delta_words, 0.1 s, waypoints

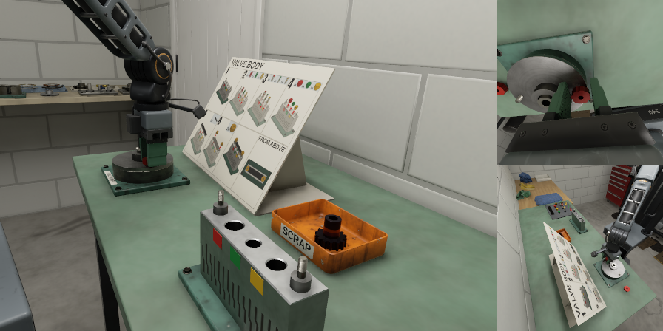R -191 232 703, 0 100 -1, 55 -1 -83, 34. Camera 297, 1 33 95, 100 -4 0

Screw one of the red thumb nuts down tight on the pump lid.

R left 2 away 2 ccw 11 close 16
